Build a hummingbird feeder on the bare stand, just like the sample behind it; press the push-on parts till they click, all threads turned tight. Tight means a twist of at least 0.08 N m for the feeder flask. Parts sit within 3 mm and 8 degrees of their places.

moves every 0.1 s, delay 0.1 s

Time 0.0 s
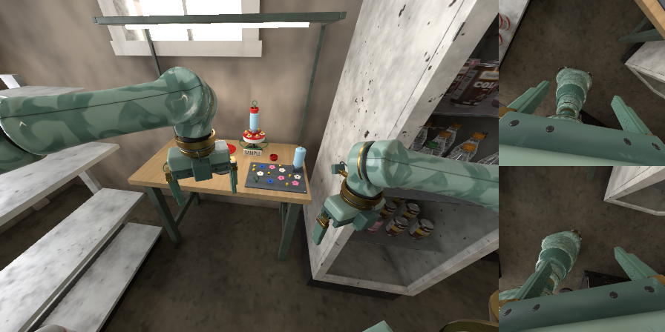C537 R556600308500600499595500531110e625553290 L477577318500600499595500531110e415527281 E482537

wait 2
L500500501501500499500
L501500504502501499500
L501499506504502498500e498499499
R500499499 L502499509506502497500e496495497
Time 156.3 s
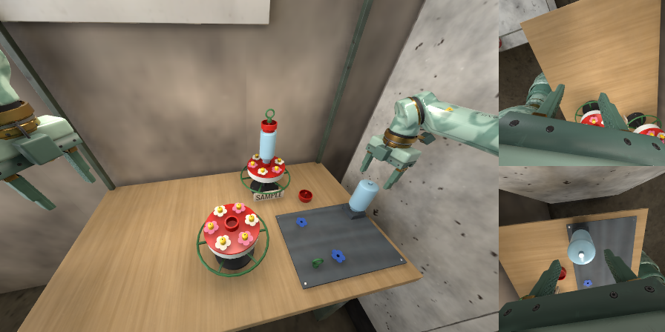C538 R600594351498600498532499405076e619538282 L416563304500600500531500595059e369530253 E500538

R499511500
R499522500
R500530500
R500530500501500500500
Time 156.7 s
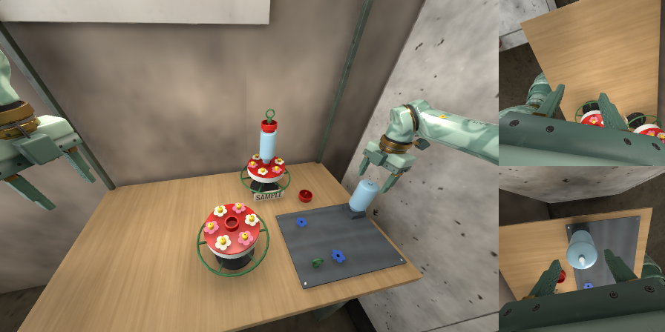C538 R600601351498600498532499405076e619540282 L416563304500600500531500595059e369530253 E500538

R500526499
R500520499
R500511500
hold
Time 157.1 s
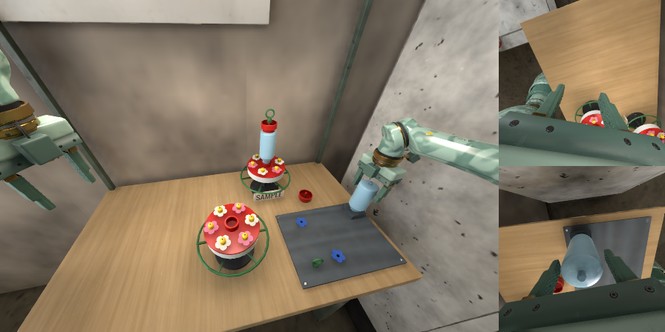C538 R600611351498600499531499405076e619546282 L416563304500600500531499595059e369530253 E500538

hold
R500499499500500500460
R500499499500500500460
R500500499500500500460
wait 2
R500499500
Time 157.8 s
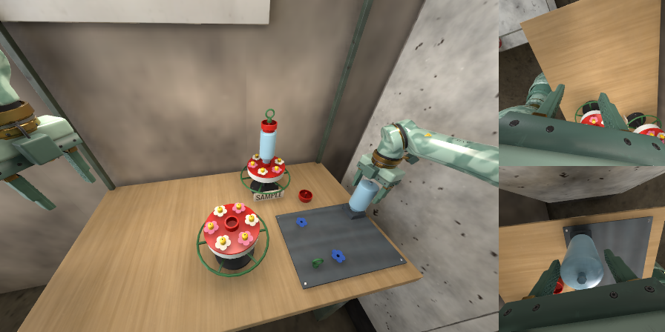C538 R600611351498600499532500405076e619546282 L416563304500600500531500595059e369530253 E500538

R500499500500500500460
R500499500500500500490
R500497499500500500490
R499485499500500500490
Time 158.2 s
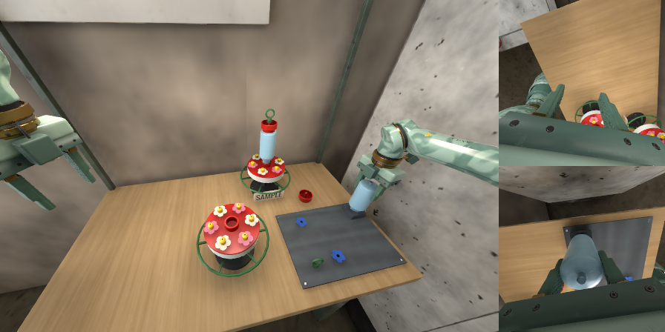C538 R600611351498600499531499405056e619546282 L416563304500600500531500595059e369530253 E500538

R497472498
R485463495
R470463491500500500500
R459467488e497489502
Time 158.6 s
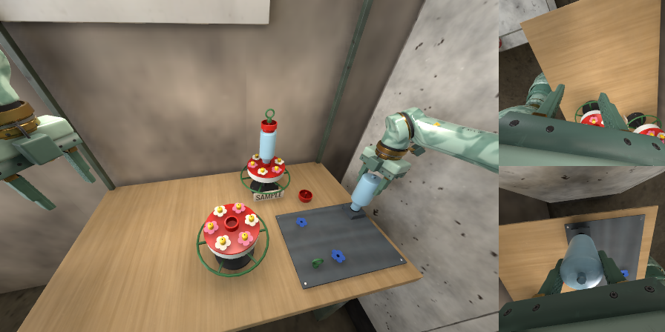C538 R598602350498600499532500405056e620542282 L416563304500600500531500595059e369530253 E500538

R453472486
R450476485
R448477484
R449477484
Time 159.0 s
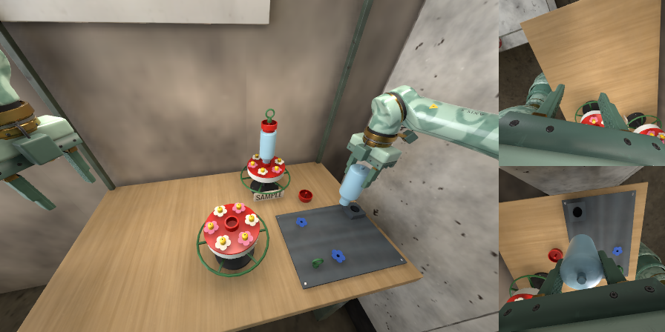C538 R579589344499600499532500405056e618537283 L416563304500600500531500595059e369530253 E500538

R449477484
R449477484
R448477484
R448477484
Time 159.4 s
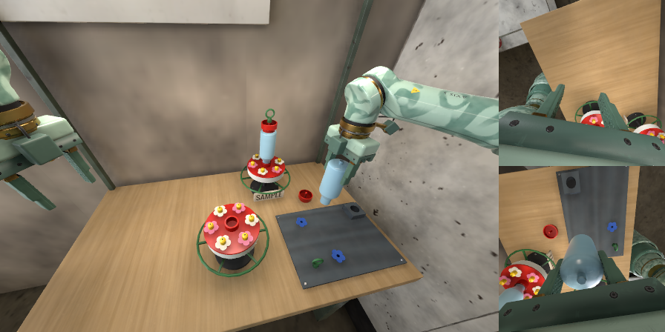C538 R558579337499600499532499405056e610532289 L416563304500600500531500595059e369530253 E500538

R449477484
R449478484
R449479484
R448483484
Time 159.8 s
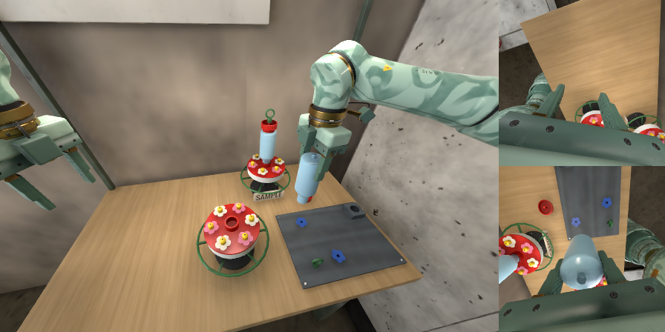C538 R536570331499600499532499405056e598526296 L416563304500600500531500595059e369530253 E500538

R447488484
R446495484e460500514
R446501484e458505512
R451507485e460508510
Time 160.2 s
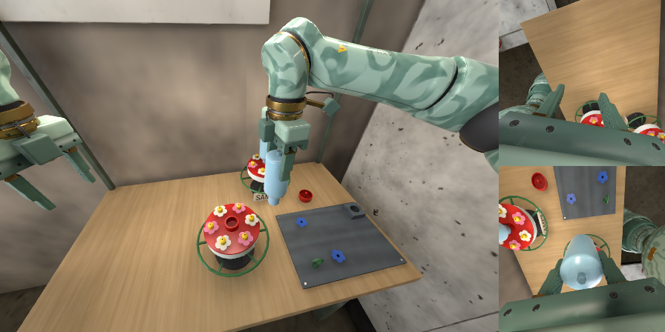C538 R514565324500600498532499405056e581523301 L416562304500600500531500595059e369530253 E500538

R457510486
R469513490
R481515494
R492511498
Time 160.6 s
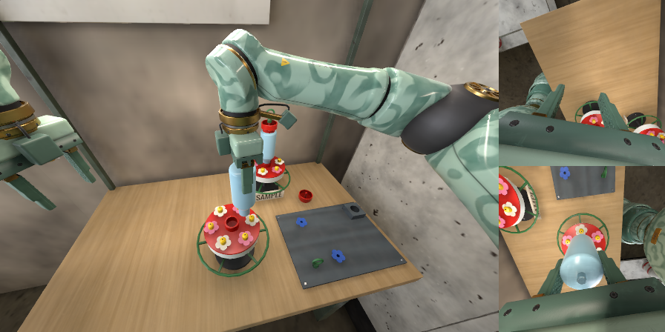C538 R496569318500600498532498405056e566526305 L416563304500600500531500595059e370530254 E500538

R498504499
hold
hold
R495501498
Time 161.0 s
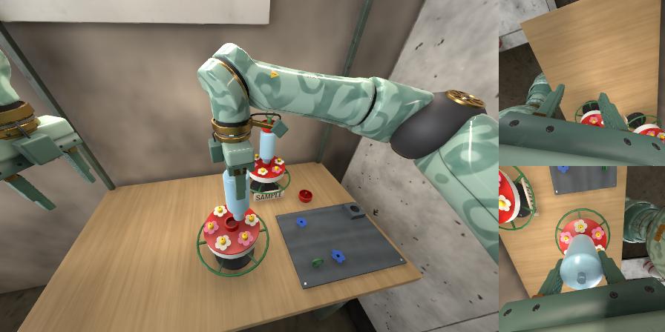C538 R494571317499600498532499405056e564528305 L416563304500600500531500595059e369530253 E500538

R490502496
R488502496
R489502496501500501500
R493504497
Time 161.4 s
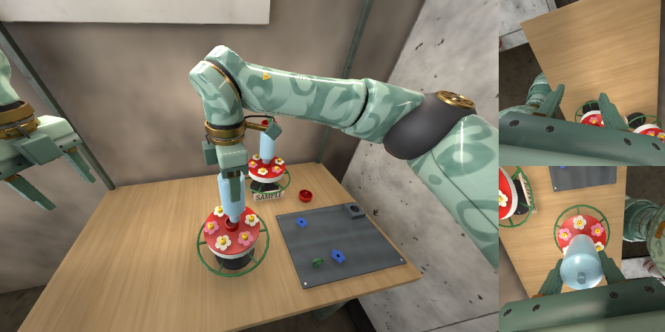C538 R490572316499600498532499405056e561528305 L416563304500600500531500595059e369530253 E500538

R498506499
R501507500
R501507499
R500506499
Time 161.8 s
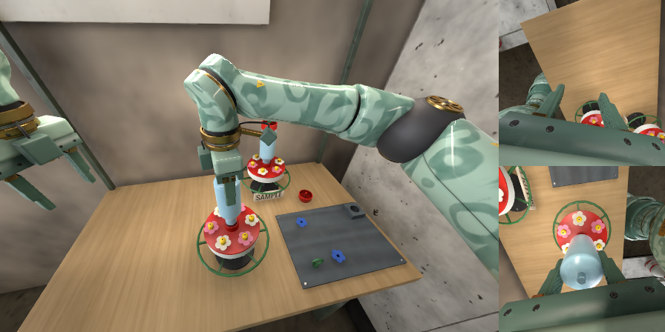C538 R489575316498600499532500405056e560530305 L416563304500600500531500595059e369530253 E500538

R500505500
R500503500
hold
hold
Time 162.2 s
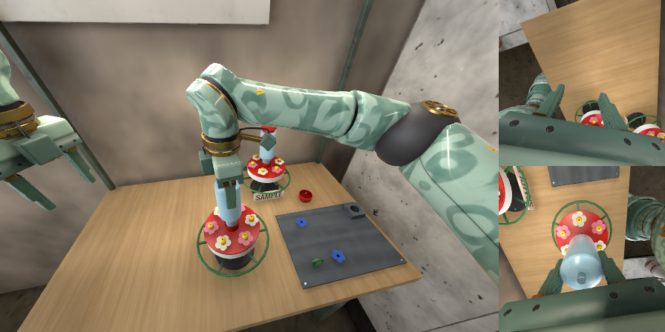C538 R489577316498600499532499405056e560531306 L416563304500600500531500595059e369530253 E500538

hold
R500499499500500500513
hold
hold
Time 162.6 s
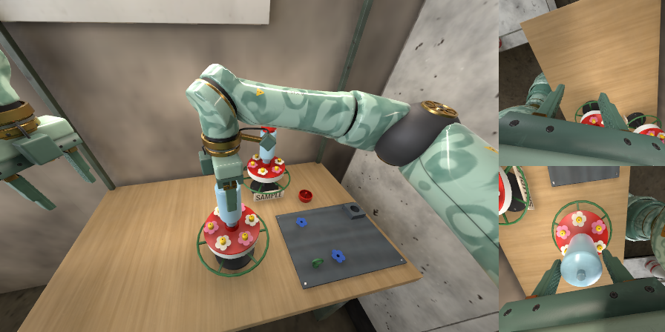C538 R489577316498600499532499405069e560531306 L416563304500600500531500595059e369530253 E500538

R500500500
R500500500500497500500
R500500500500492500500
R500499499500491500500
hold
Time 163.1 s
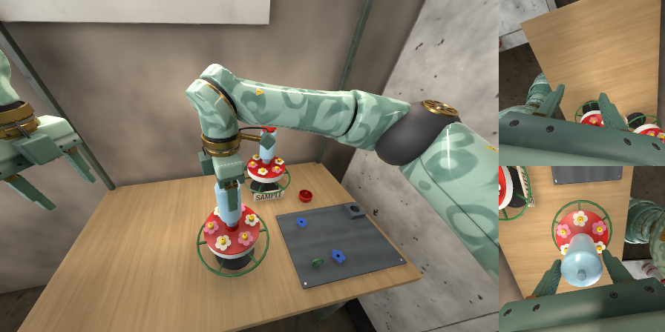C538 R488577316498600499538499408069e560531306 L416563304500600500531500595059e369530253 E500538

R501500500500498500500
R501500500
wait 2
R501499500
R502500500500500500497
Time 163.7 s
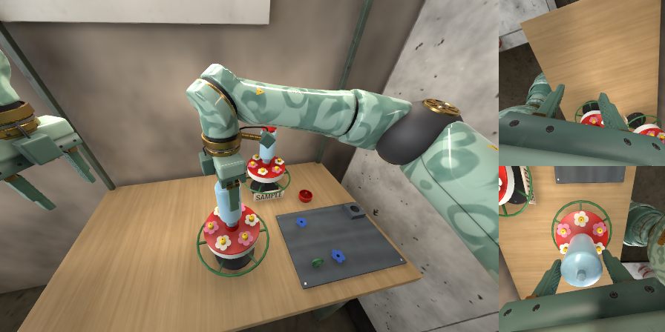C538 R489577316499600499541499409069e560531306 L416563304500600500531500595059e369530253 E500538

R501500500
hold
R500499500500500500497
hold
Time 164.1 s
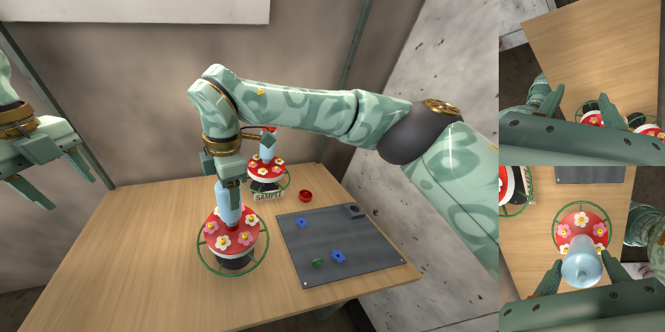C538 R489577316498600498541499409066e560531306 L416563304500600500531500595059e369530253 E500538

R500499499500500500497
R500500499
R500500499500500500497
hold
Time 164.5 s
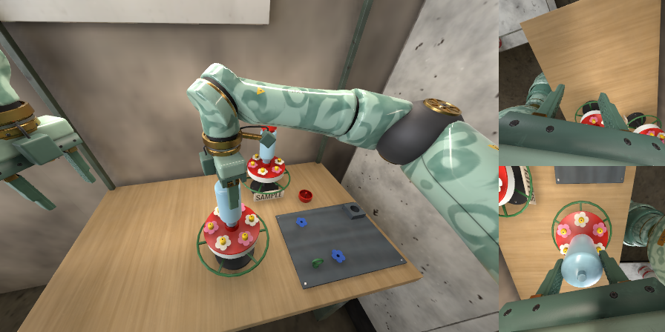C538 R489577316499600498541499409060e560531306 L416563304500600500531500595059e369530253 E500538

R501500500500500500497
hold
hold
R500500500500513500496
R500500500500534500509
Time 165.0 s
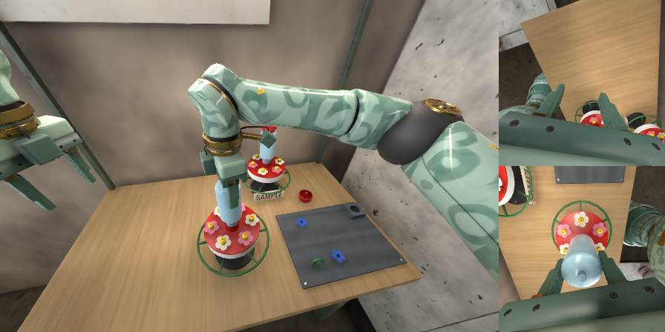C538 R489577316498600498540499408057e560531306 L416563304500600500531499595059e369530253 E500538

R500500500500549500500e498512502
R500500499500555500500
R500500499500556500500
R500500499500555500500
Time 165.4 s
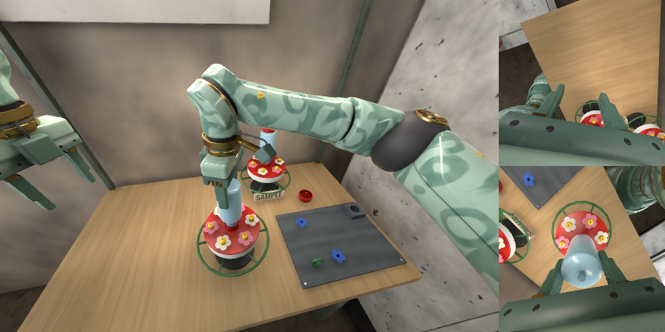C538 R489577316499600499470499405057e560534306 L416563304500600500531500595059e369530253 E500538

R500500499499555500500e498515501
R500500499499555501500
R500500499500555501500
R500500499500555500500e498506501
